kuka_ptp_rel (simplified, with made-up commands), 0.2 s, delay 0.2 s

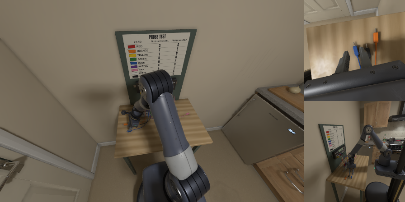R joints -22 48 94 42 40 -111, 446 256 918, -8 43 -90, 99 17 0, 28. Torso joints 581. Base. Head -8 45. Camera 22 143 1609, 70 -10 -71, -14 -99 0

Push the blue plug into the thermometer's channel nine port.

PTP_REL {A1 0.03, A2 2.41, A3 -0.52, A4 1.81, A5 -1.31, A6 -2.29}
